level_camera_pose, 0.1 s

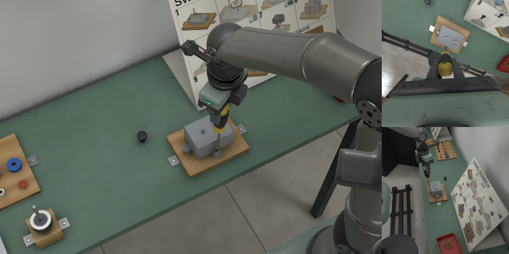R 74 1119 690, -1 100 -1, 55 1 83, 31. Camera 1331, 1 86 50, 100 -1 0
R519780422499600499555501583031

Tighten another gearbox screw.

R519781423499600499557501582025
